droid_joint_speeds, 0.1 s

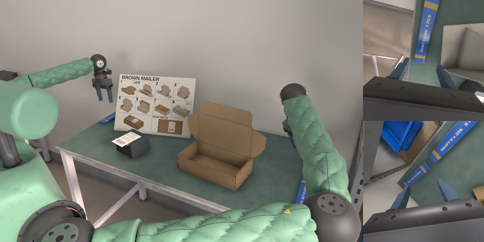R joints 99 42 -88 86 -104 87 -33, 955 -279 173, 37 -11 -92, -90 21 -38, 70. L joints 134 83 -126 93 98 -95 26, 659 726 129, 1 -6 -100, 29 -96 6, 70. Torso joints 460. Camera -15 -739 770, 57 69 -45, 76 -65 -4

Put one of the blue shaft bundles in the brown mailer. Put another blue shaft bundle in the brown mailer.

[-0.08, -0.18, 0.05, -0.40, 0.06, 0.02, 0.49, 0.37, -0.40, -0.33, -0.02, -0.48, 0.15, 0.37, -0.23, 0.37, 0.001]
